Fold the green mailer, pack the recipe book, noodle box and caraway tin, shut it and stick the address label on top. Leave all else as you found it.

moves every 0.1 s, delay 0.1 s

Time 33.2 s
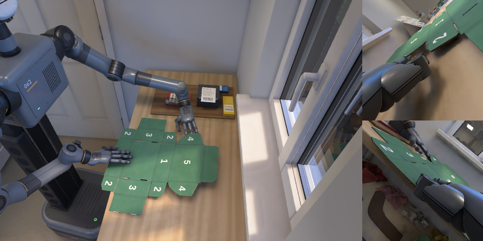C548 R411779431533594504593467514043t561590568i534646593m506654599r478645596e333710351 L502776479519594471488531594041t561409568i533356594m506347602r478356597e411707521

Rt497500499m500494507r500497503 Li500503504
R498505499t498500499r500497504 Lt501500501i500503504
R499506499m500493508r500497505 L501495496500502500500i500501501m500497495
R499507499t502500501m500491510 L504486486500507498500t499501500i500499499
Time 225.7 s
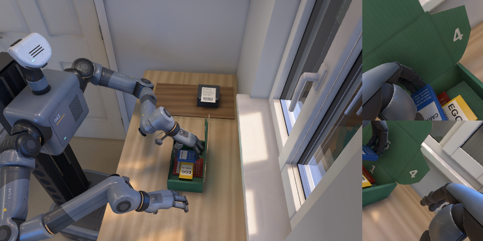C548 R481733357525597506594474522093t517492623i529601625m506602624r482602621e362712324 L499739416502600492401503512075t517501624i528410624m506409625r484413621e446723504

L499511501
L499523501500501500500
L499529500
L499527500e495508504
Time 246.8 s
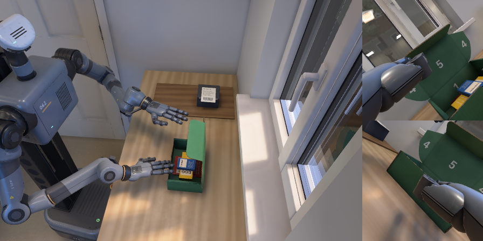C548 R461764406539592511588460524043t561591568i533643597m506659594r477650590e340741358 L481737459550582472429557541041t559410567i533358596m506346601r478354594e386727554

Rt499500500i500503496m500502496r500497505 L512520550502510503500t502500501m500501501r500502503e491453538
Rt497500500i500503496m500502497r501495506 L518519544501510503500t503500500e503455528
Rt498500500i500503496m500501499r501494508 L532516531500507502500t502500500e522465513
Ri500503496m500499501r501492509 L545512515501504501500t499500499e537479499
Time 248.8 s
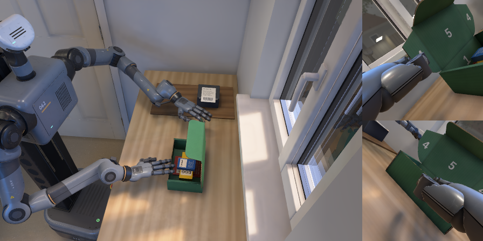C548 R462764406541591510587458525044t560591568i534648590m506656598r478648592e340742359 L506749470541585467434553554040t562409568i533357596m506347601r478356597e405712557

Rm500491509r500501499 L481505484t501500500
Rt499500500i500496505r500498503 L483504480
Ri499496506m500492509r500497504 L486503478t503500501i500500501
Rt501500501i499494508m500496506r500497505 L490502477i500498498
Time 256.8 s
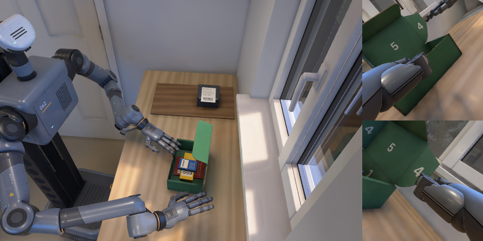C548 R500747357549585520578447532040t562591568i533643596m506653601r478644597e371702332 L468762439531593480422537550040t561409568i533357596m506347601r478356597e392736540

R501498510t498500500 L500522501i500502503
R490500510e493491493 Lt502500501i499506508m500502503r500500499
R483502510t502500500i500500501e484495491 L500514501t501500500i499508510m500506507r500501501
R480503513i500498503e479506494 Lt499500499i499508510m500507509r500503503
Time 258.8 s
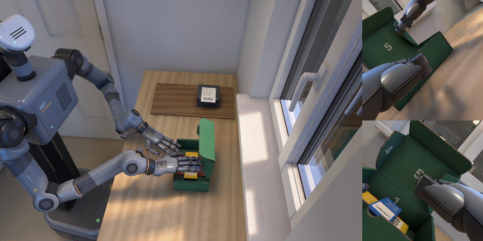C548 R493746400553585504585447505040t563591568i533643596m506652602r478644597e364743371 L469766439534592479423540550046t559409567i534354592m506338590r477350589e388739539

R521504502m500497504 Li500502503m500508512
Rt500499500m500499502 Lt499501500i500503504m500508511r501508510
Rt502500500m500501499 Li500502502m500508511r501508510
R501501499500500501500i500500499m500504495 Li500501501m500508511r501509510
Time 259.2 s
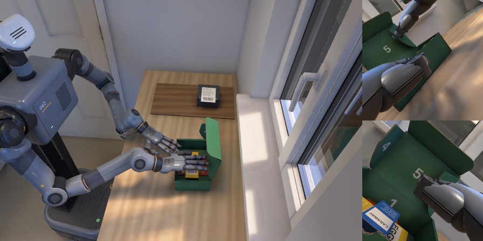C548 R500746401554584501584446502040t560591568i533643597m506651605r478644597e370742376 L469766439534591479423541550045t559410568i534355595m506341593r478352591e389738539

R502501500t499500499 Li500501501m500509511
Ri500500499
Rt499500500m500503495 Lm500509511r501505507
R505501501500497500500m500503495 Li500501501m500509511r500503505
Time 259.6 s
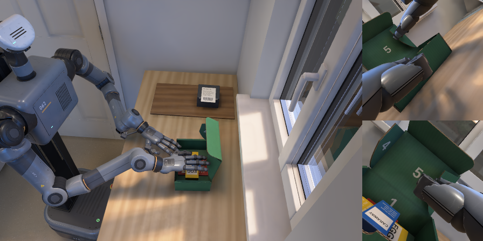C548 R500746401553585501585447502041t560591567i533643596m506654601r478644597e370742376 L469766439535591479423541550044t558410567i533357596m506342595r478354594e389738539

R510502504500492500500t502500501i500500501m500502497 L499512502t501499500r500503505
R514503505500490501500t502500501m500500501 L499513502t502499501r501505507
R515502505500489501500m500497505 L500514502t503499501r501508510e505497501
R510502503500492500500t499500500
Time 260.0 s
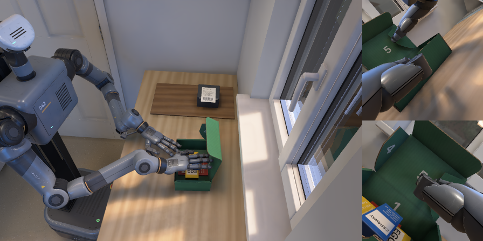C548 R504746403553585507584447511042t562591568i533643596m506656598r478644597e373739373 L469766439535591478424541550043t560409568i533357596m506342595r477350590e388739538

R505502501t498500499m500493508 Lt499500500
Lt498501499r501508510
R502502500m500497504 Lr501508510
Rt501500501m500499500 Lt501500500
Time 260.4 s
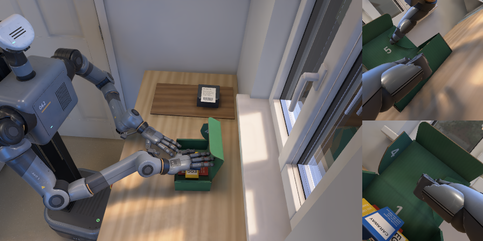C548 R505746404553584510583446515039t560591568i533643597m506651604r478644597e376737370 L469766439535591478424541550043t559410568i533357596m506342595r478351592e389738539

R491502493499497502500t501500501m500503496
R477501484500493501500t499500500m500503496 Lt503499501
R476502475500489501500
R485502468500485501500t499500499 Lt499500500
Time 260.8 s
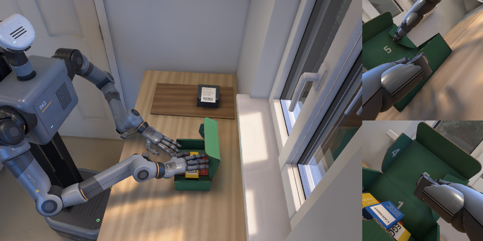C548 R498747399552584513581446521040t560591568i533643597m506651604r478644597e371736363 L469766439535591478424542550043t562409568i533357596m506342595r478351591e389738539

R494501466500484501500t501500500m500504496 Lt497501499
R497502468501485501500t502500500e505437446 Lt498501499
R492501470501488501500t503500501m500503496e504431453
R478500474500493501500m500499500e490447465 Lt501500500
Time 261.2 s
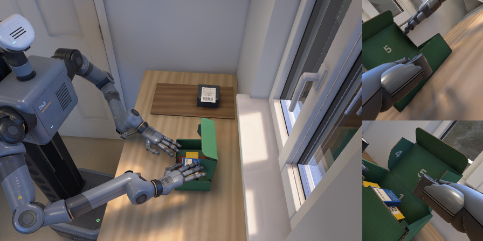C548 R494747386548584524575446539041t561591568i533643597m506654600r478644597e369717340 L469766439536591478424542550043t560410568i533357596m506342595r478351592e389738539

R465494484500496501500t499500500m500498502e474468475 L499513502
R458481494t497500499e463481481 Lt499500500
R464475500t498500500e465488487
R481486502e482494494
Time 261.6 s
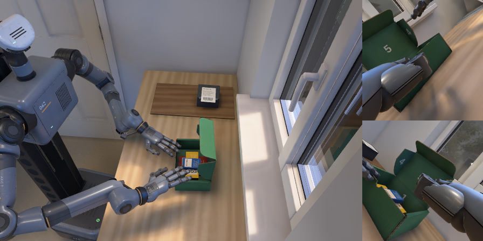C548 R479741380547585526573447543040t560591568i533643597m506653601r478644597e358701328 L469766439536591478424542550043t560410568i533357596m506342595r478351592e389738539

Rt502500500e496497498
R503501500t503500500 Lt502500501
Rt502500500 Lt503499501
Rt498500500
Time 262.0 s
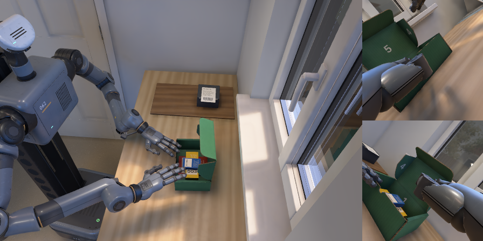C548 R476739381546585526573447543040t562591568i533643597m506653601r478644597e354700327 L469766439535591478424542550043t560410568i533357596m506342595r478351592e389738539

R501490508499502503500t510486512i496463524m500450524r505448524 Lt499500499
R501472521498507507500t512464530i495457527m500444523r504458523
R500458528496511510500t497440547i496464521m500463513r503471514
R500452529496512510500t459420545i499490506m500492501r500498502
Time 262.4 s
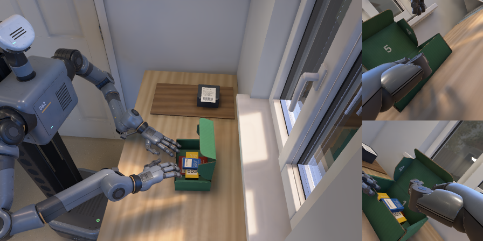C548 R475731387541588522579453539020t574570587i529608621m506606624r482604619e354703328 L469766439535591478424542550043t560409567i533357596m506342595r478351592e389738539

R501452530496511510500t445430527i500502501m500504501 Lt501500501
R501454531496511510500t456454507r500502501
R509459530496510510500t479479498 Lt499500500
R522467528496509508500t492492498
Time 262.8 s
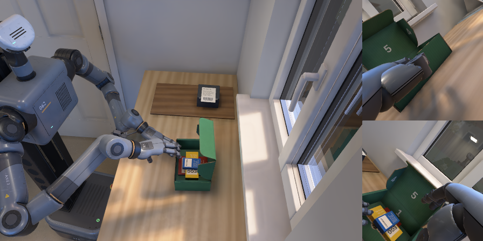C548 R474711400530595510591468527096t522492624i529607623m506607625r482607621e369703332 L469766439535591478424541550043t561410568i533357596m506342595r478351592e389738539

R536479524497506506500
R547492518 Lt501500500
R553501513
R555504511 Lt503500501
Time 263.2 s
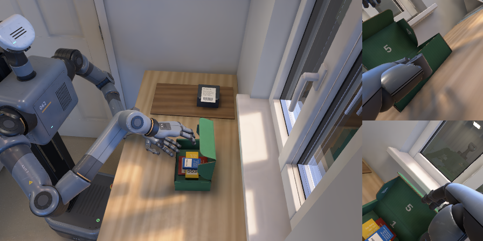C548 R491703409523597505595476521096t518487622i529606623m506607625r482607621e391696343 L469766439535591478424541550043t560409568i533357596m506342595r478351592e389738539

R553508510
R550516510 Lt499500500
R537521507 Lt497500499
R518524503 Lt498500499
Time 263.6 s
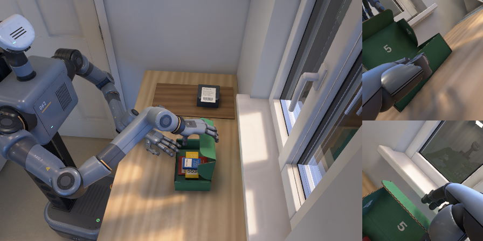C548 R512706414523597506595476521096t517487622i529606623m506607625r482607621e404693357 L469766439535591478424542550043t561409568i533357596m506342595r478351592e389738539

R505519499500500499500
R501511497 Lt502500501
R501504499
Lt499500500
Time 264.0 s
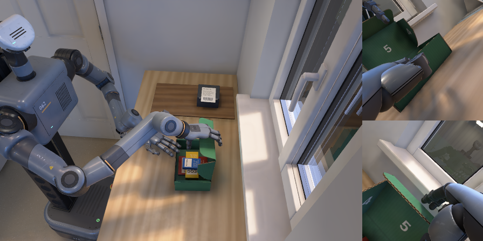C548 R514712414524597505595476521096t517487622i529606623m506607625r482607621e405696360 L469766439535591478424542550043t560410568i533357596m506342595r478351592e389738539

hold
hold
Lt501500500
R503502499
R504502498 Lt503500501
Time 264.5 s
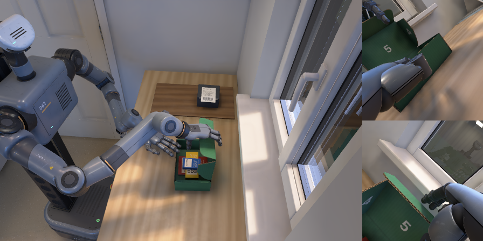C548 R514712414524597506595476521096t517487622i529606623m506607625r482607621e405696360 L469766439535591478424542550043t559409568i533357596m506342595r478351592e389738539

Lt502500500
Lt499500500
hold
hold
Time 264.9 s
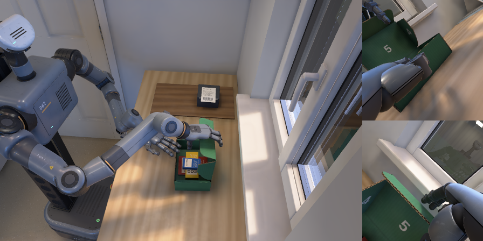C548 R515712414524597505595475521096t517487622i529606623m506607625r482607621e405696360 L469766439535591478424542550043t560409568i533357596m506342595r478351592e389738539

hold
Lt501500500
hold
Lt499500500
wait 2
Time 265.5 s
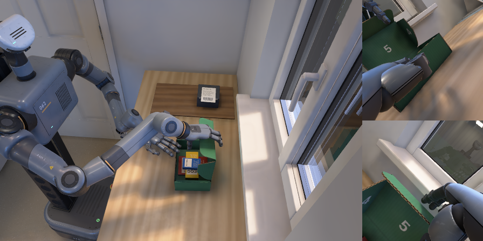C548 R515712414524597505595476521096t517487622i529606623m506607625r482607621e405696360 L469766439535591478424542550043t560409568i533357596m506342595r478351592e389738539

Lt501500500
R500505501 Lt502500500
R497514501 Lt503500500
R492517501e493507493
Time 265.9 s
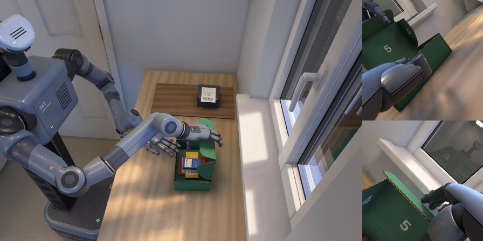C548 R514714414524597505595475521096t517487622i529606623m506607625r482607621e405696360 L469766439535591478424542550043t560409568i533357596m506342595r478351592e389738539

R484512501500501501500 Lt499500500
R478505500499501502500 Lt497500500
R477503500499500504500 Lt498500500
R478502501499500504500i500498501
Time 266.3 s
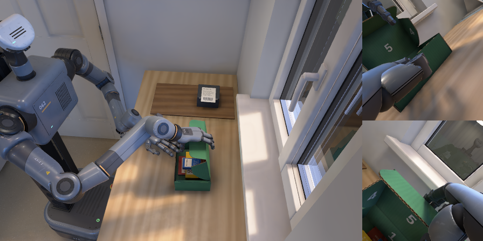C548 R506717414523597505595477520096t517487622i529607623m506607625r482607621e401699356 L469766439535591478424542550043t560409568i533357596m506342595r478351592e389738539

R478505501499500505500 Lt502500500
R479508500499500505500
R480512500499500505500i500497501 Lt499500500
R484516500 Lt498501499
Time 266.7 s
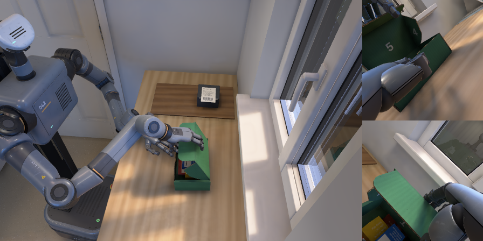C548 R495719414517599503596483520096t517487622i529607623m506607625r482607621e397701352 L469766439536591478424542550042t561409568i533357596m506342595r478352592e388738539

R490522501500499502500
R495526500500499502500 Lt501500500
R498527500i500497501
R500523500e496506499 L498506503502499506500t503499501
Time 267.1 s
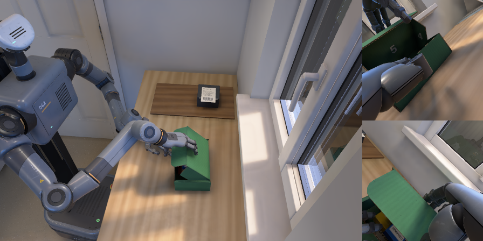C548 R491728415514599503597485521096t517487622i529607623m506607625r482607621e393705350 L469766439536591478424542550043t560410568i533357596m506342595r478352592e388738539

R501514500 L494487506502497506500
Ri500497501 L488475513502493505500t499500500m500509511r501508510
L479477525500489503500m500509509r501504505
L479484537500489502500m500501501r500498498
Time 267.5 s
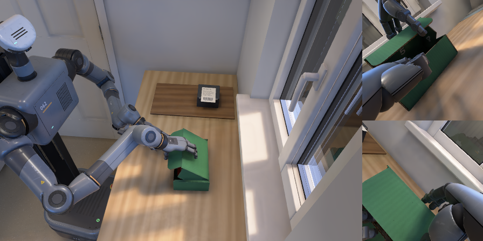C548 R491733415514599503597486521096t517487622i529606623m506607625r482607621e392707350 L465759443533593482419538545038t561409568i533357596m506351606r479359601e388737541

L493486545500493501500m500496496r500496496e480482530
L509485549t501500500m500494494
L515485549m500496495r500496496
L512486540t499500500
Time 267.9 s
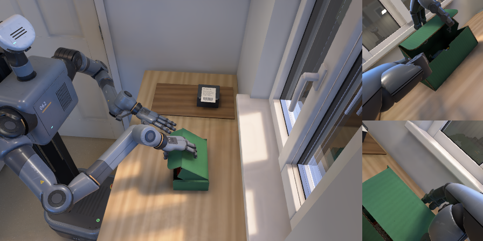C548 R491733415514599503597486521096t517487622i529606624m506607625r482607621e392707350 L464753463534593484415537537040t560409568i533357596m506348603r478357599e379730553

Ri500498500 L505492521r500497496
Lr500501500
Lt501500500
Ri499494502 Lt502500500
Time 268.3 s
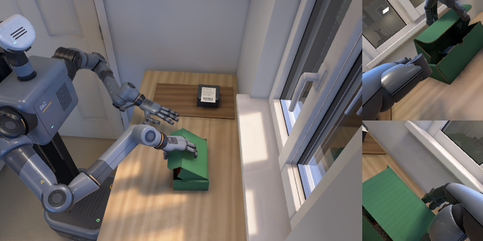C548 R491733415514599503597486521096t517487622i529606623m506607625r482607621e392707350 L466750471534593485415537538040t559409568i533357596m506347601r478355596e376722560

Ri499492503 L500500500t503500500
Ri499491503
L503499501501501500500t508506505i498516515m500522517r503524518
L520496503502506502500t515526522i495543528m500546522r505545524
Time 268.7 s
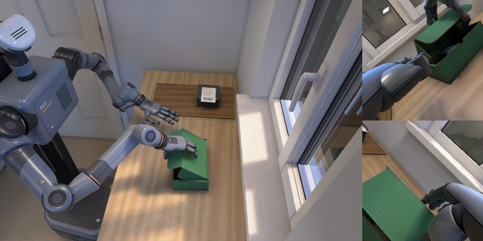C548 R491733415514599503597486521096t517486621i529603624m506607625r482607621e392707350 L466750471534593485415537538040t562409568i533358597m506348602r478357597e377723560

Ri499493502 L539492506504511505500t508551542i496533524m500542519r503529519
Rt499502501i499493502 L549489508504513506500t478575549i498518511m500524507r501511506
Ri499492502 L550488508504513506500t442578535i499505503r500501502
L548487508504513505500t447556515i500502501
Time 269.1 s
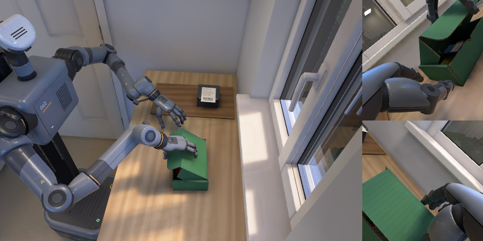C548 R491733415514599503597485521096t517485621i529602625m506607625r482607621e392707350 L482747473524596485420528553061t564470616i529392623m506392624r482390620e392711564

Rt500504501 L548486508504513505500t470530500
Rt500504501 L549487509504513505500t487511497
Rt500504501 L549489507504513505500
Rt500504501 L547495497503511505500
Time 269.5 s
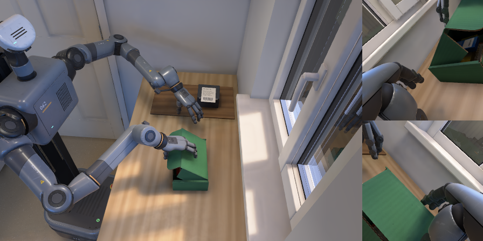C548 R491733415514599503597485521096t517486621i529602625m506607625r482607621e392707350 L506741477512599488433517572096t518512622i529394623m506392624r482393621e415694557

L543501486502508503500
Rt500505501 L536510475501505501500
Rt500505501 L529518468
Rt500505501 L521524465
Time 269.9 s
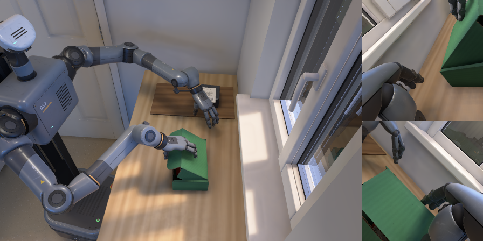C548 R491733415514599503597485521096t517488622i529602625m506607625r482607621e392707350 L521743469508599489439514578096t517513622i529394623m506392624r482393621e427697544

Rt500504501i499492502 L513527466
L506524473
Ri499491502 L501518483
Rt500503500 L499510492
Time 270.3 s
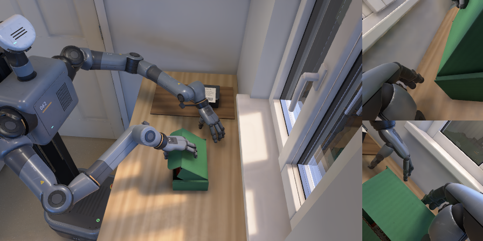C548 R491733415515599504597485521096t517489622i529603624m506607625r482607621e392707350 L526753456508599489439513578096t517513622i529394623m506392624r482393621e434702530

hold
Ri499490502
Rt500503501
Ri499489503
Ri499487503
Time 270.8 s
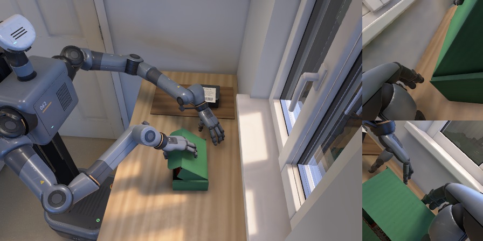C548 R491733415515599504597485521096t517489621i529602624m506607625r482607621e392707350 L525755455508599489439514578096t517513622i529394623m506392624r482393621e434704528

Ri499488502
Ri499489502
hold
Rt500505501i499488503
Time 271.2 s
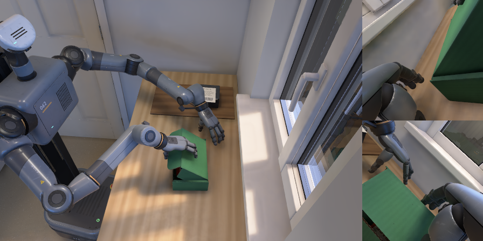C548 R491733415515599504597485521096t517488621i529601625m506607625r482607621e392707350 L525755455508599489439514578096t517513622i529394623m506392624r482393621e433704528

hold
Ri499488503
Ri499489502
hold
hold
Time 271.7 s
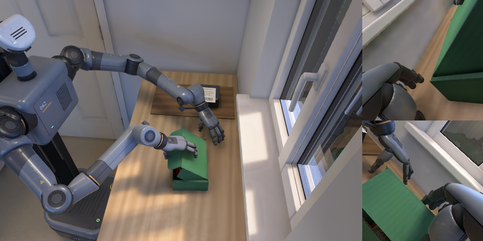C548 R491732415515599504597485521096t517490622i529602625m506607625r482607621e392707350 L525755455508599489439514578096t517513622i529394623m506392624r482393621e433704528

hold
Ri499488503
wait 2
Ri499489502
hold
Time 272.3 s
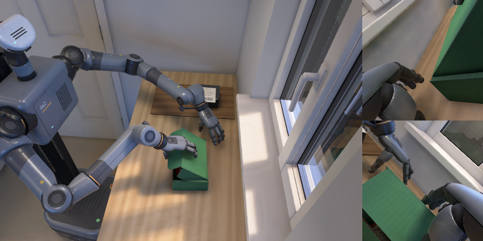C548 R491732415515599504597485521096t517489622i529602625m506607625r482607621e392707350 L525755455508599489439514578096t517513622i529394623m506392624r482393621e433704528

hold
hold
Ri499488503
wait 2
Ri499489502
hold
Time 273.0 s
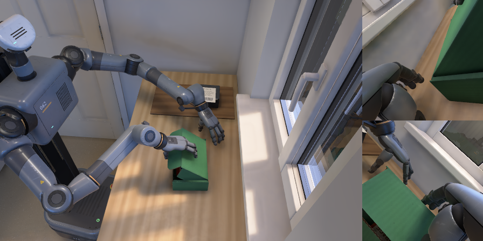C548 R491732415515599504597485521096t517489622i529602625m506607625r482607621e392707350 L525755455508599489439514578096t517513622i529394623m506392624r482393621e433704528

hold
hold
Ri499488503
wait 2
Rt499492498i500500499
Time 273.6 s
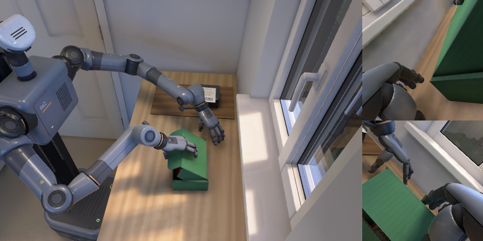C548 R491732415515599504597485521096t517489622i529602625m506607625r482607621e392707350 L525755455508599489439514578096t517513622i529394623m506392624r482393621e433704528

Rt499489497
Rt499490496
Rt499489495i500499501
Rt499491494i500499501
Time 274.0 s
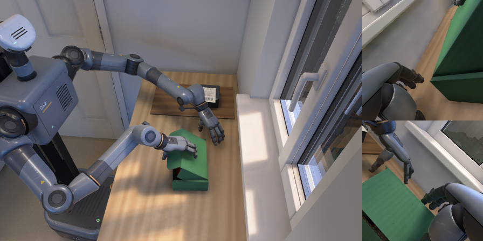C548 R491733415514599503597486521096t516478618i529603623m506607625r482607621e392707350 L525755455508599489439514578096t517513622i529394623m506392624r482393621e433704528

Rt499493496
Rt500496498
hold
hold
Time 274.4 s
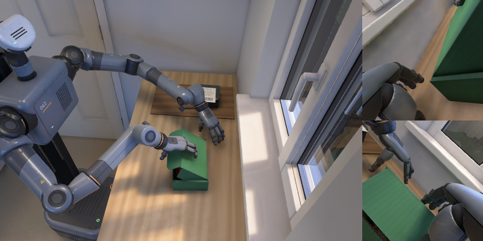C548 R491733415514599503597486521096t516473616i529604624m506607625r482607621e392707350 L525755455508599489439514578096t517513622i529394623m506392624r482393621e433704528

R503498501498500507500 L492501500
R505496503496500515500t499496497 L484502500
R506494505496500518500 L482503500
R505495505496500516500 L484503500
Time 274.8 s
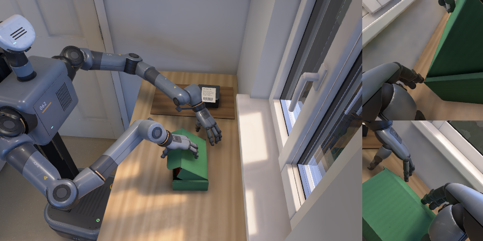C548 R492732415500600500598500521096t516472615i529604624m506607625r482607621e397703353 L521755455509599489439514578096t517513622i529394623m506392624r482393621e432704531

R503497503497499510500 L490501500
hold
L499500499
hold
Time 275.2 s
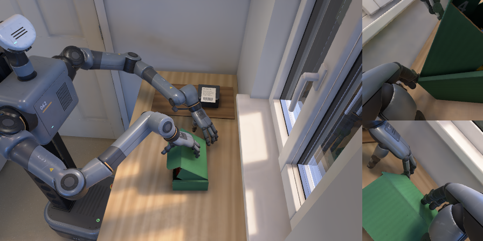C548 R493730416488599497597513522096t515471614i529604624m506607625r482607621e403698359 L518756455509599489439514578096t517513622i529394623m506392624r482393621e430705535

hold
hold
R499499504500500501500t502520509i500497501m500495500r501494500
R499498509t502525509m500489500r501488500
